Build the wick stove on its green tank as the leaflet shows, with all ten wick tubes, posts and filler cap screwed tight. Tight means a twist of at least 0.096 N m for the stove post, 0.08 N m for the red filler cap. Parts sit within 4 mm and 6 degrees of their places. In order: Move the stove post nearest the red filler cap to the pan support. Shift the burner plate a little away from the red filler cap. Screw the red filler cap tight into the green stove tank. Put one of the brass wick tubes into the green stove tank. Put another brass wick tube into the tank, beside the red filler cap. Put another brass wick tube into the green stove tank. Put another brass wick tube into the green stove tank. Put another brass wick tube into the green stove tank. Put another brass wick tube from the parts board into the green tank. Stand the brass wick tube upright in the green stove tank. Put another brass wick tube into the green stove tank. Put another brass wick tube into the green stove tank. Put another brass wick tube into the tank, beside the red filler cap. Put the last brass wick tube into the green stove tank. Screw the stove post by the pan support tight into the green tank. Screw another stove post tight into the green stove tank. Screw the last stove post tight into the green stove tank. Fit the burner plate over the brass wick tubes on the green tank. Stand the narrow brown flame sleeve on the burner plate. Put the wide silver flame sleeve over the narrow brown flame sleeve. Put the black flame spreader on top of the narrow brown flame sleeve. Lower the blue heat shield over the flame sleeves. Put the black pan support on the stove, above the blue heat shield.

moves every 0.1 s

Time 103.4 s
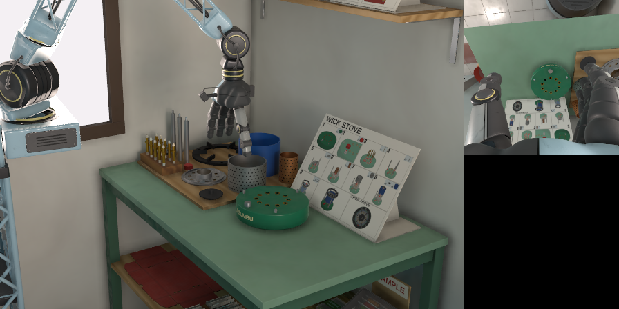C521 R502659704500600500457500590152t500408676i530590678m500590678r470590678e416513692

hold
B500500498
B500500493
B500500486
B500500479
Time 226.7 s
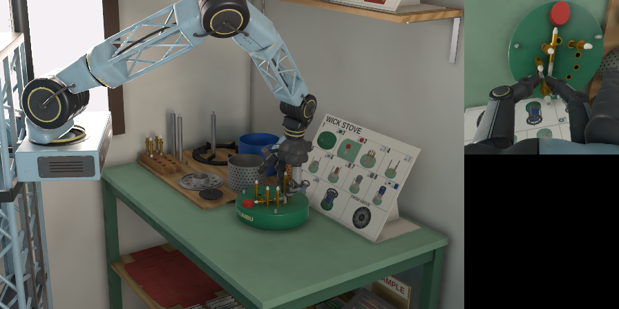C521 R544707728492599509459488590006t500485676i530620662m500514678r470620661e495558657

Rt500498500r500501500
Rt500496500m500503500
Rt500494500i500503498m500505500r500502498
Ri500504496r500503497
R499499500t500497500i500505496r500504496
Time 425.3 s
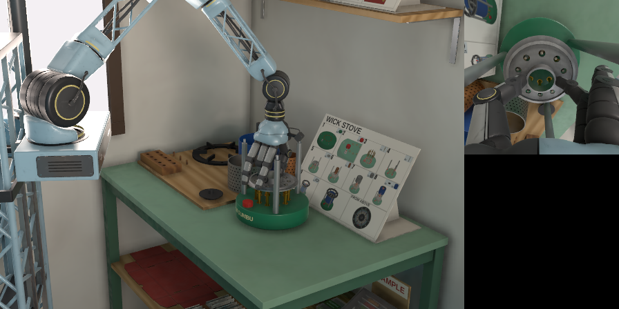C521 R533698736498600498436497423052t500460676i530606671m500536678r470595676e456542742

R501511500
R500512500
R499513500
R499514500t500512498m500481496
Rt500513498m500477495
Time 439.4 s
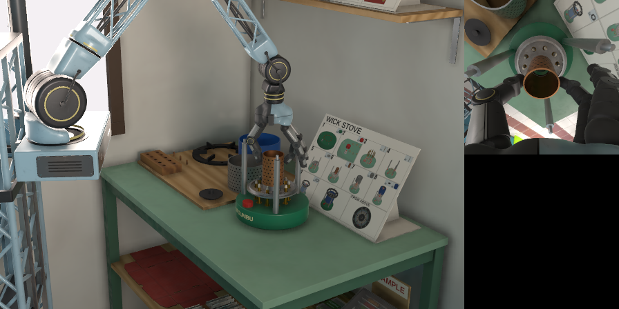C521 R533683735502600501598498482060t500457676i530594676m500540678r470594676e459526712

R500507500
R500508501
R500508501
R500505500
hold
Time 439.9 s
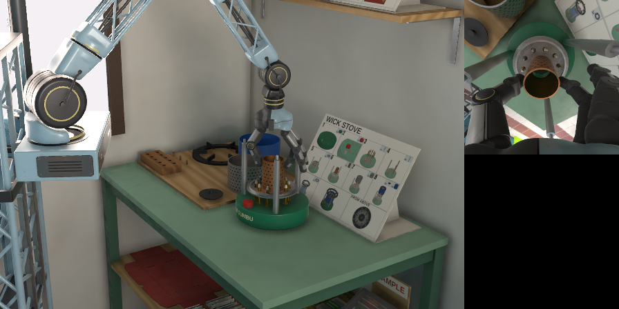C521 R534687735502600501598498482060t500457676i530594676m500540678r470594676e462528713

hold
hold
R500501500t500507499m500490499
Rt500502500m500497500
Rt500499500m500501500
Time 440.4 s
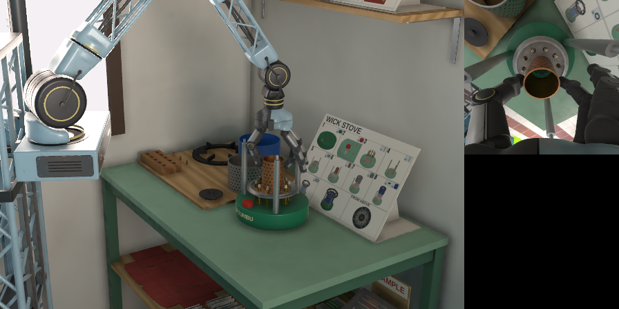C521 R534687735502600502598498482061t500456676i530594676m500541678r470594676e462528713

hold
Rt500499500
Rt500499500m500501500
Rt500497500m500503500
R500499500t500493500i500510495m500507500r500510495
R500491500t500493500i500517491m500507500r500517491
R500481500t500496500i500517491r500517491
R499469500i500516489m500502500r500516489
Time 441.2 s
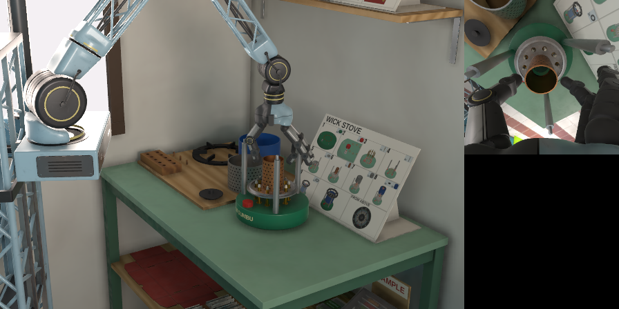C521 R533682735502600502598498482077t500449676i530611667m500549678r470611667e460526712

R499461502i500514490r500514490
R498458507500501500500i500511491r500511491
R495462513500502500500t500498500m500502500
R492473521500503501500t500495500m500505500
R490484526499504501500t500491500i500505496m500509500r500505496
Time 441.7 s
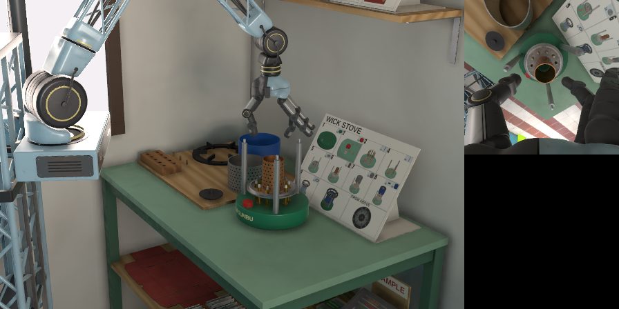C521 R531663742502600502598498478083t500446676i530620661m500552678r470620661e448517710

R491495529499504501500t500489500i500505496m500511500r500505496
R491502529500504500500t500488500m500511500
R490507527500504500500t500488500i500502498m500511500
R490509526500504500500t500487500m500511500
R491511526500504500500t500488500m500511500
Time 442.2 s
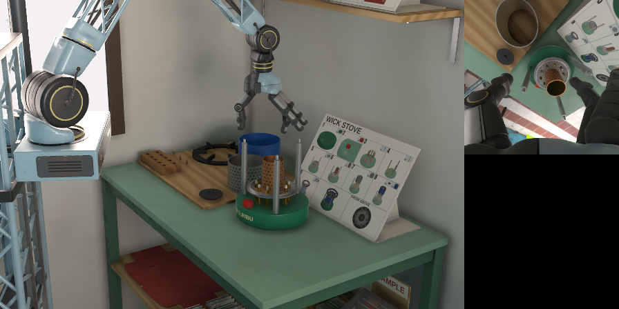C521 R525665757502600501596498471118t500429676i530625657m500570678r470625657e445519719

R491513526500504500500t500488500m500511500
R491514526500503500500t500489500m500511500
R491513526500503500500t500491500m500509500
R491514525500504501500t500492499
R491515524500504501500t500496499
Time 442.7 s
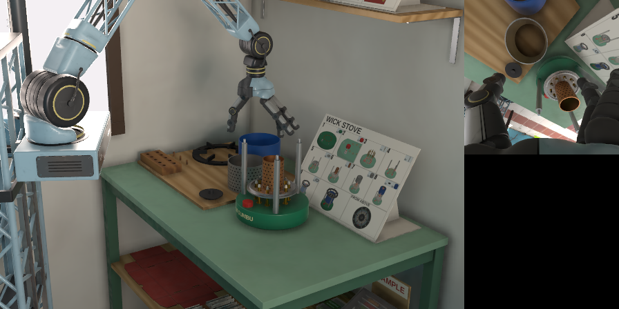C521 R520673771501600500593499464146t500414676i530625657m500584678r470625657e445524728

R491516523500503500500
R491517523500503500500
R492519522500503500500
R493522522500503500500
R493526519500503500500
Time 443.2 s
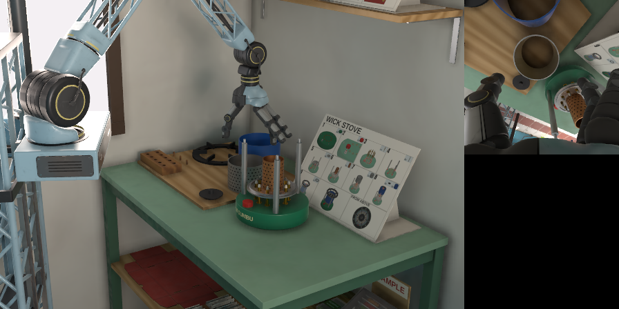C521 R516684783501600499591499458147t500414676i530625657m500584678r470625657e446531738

R494528516501502500500
R497526509
R499520503
R500510500
R500503499
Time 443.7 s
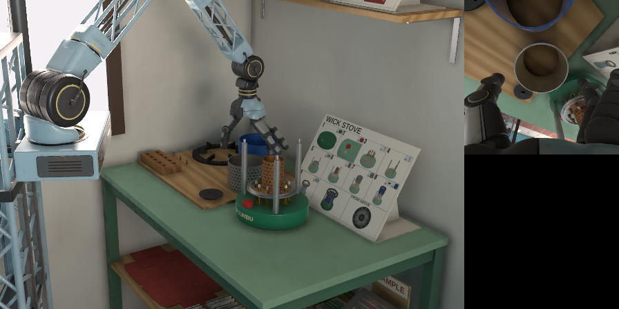C521 R515694787501600499590499457147t500414676i530625657m500584678r470625657e449538744

hold
hold
R500507500
R500516500
R501522500
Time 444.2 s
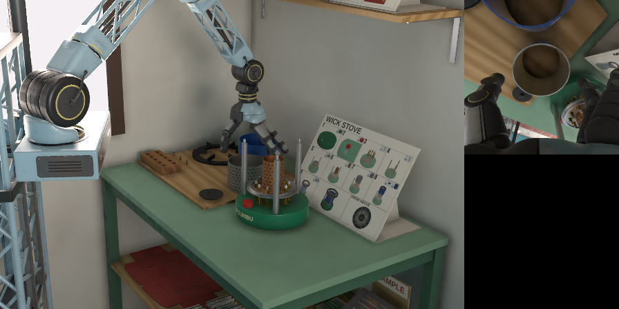C521 R515699787501600500590499457147t500414676i530625657m500584678r470625657e451540745

R501523500t500504500
R500521500t500507500m500496499
R499517500t500510500m500492499
R499510499t500509500m500490500
R500503499500501499500t500500501m500497501r500499500
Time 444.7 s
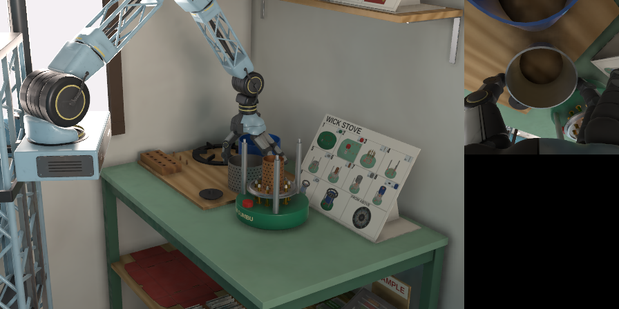C521 R515707787501600500590499457130t500423676i530625657m500576678r470625657e455546748

Rt500504502i500496504m500490503r500497503
R500500500500500500500t500511503i500493506m500480503r500493506
Rt500519502i500493506m500471501r500493506
Ri500492506m500473501r500491508
R499500500t500519501i500492506m500472500r500493505
